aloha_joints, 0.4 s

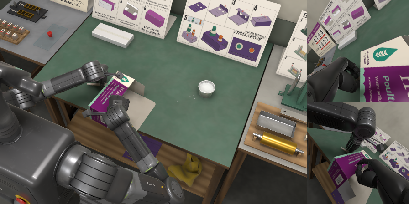R joints 24 31 -46 131 17 -78 40, 381 -51 885, 12 16 -98, 91 38 17, 0, tips 32 78 95, 28 109 121, 5 40 64, -10 38 59, -22 37 54. L joints 43 12 -50 89 3 -96 62, 533 95 831, -3 8 -100, -94 -34 0, 8, tips 15 -34 124, 21 -58 126, 4 -57 125, -13 -52 121, -28 -54 109. Torso joints 311. Base. Camera -232 -492 1976, 54 24 -81, 42 -91 1
[0.745, 0.216, -0.873, 1.552, 0.050, -1.673, 1.083, 0.08, 0.015, -0.034, 0.124, 0.021, -0.058, 0.126, 0.004, -0.057, 0.125, -0.013, -0.052, 0.121, -0.028, -0.054, 0.109, 0.424, 0.538, -0.805, 2.288, 0.298, -1.362, 0.700, 0.00, 0.032, 0.078, 0.095, 0.028, 0.109, 0.121, 0.005, 0.040, 0.064, -0.010, 0.038, 0.059, -0.022, 0.037, 0.054, 0.311, 0.000, 0.000, 0.000]

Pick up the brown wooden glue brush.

[0.744, 0.224, -0.869, 1.557, 0.054, -1.672, 1.079, 0.00, 0.016, -0.046, 0.120, 0.020, -0.048, 0.122, 0.004, -0.055, 0.124, -0.012, -0.051, 0.121, -0.028, -0.054, 0.109, 0.428, 0.536, -0.808, 2.278, 0.307, -1.378, 0.698, 0.00, 0.033, 0.078, 0.095, 0.026, 0.101, 0.124, 0.005, 0.040, 0.064, -0.010, 0.038, 0.059, -0.022, 0.037, 0.054, 0.311, 0.000, 0.000, 0.000]
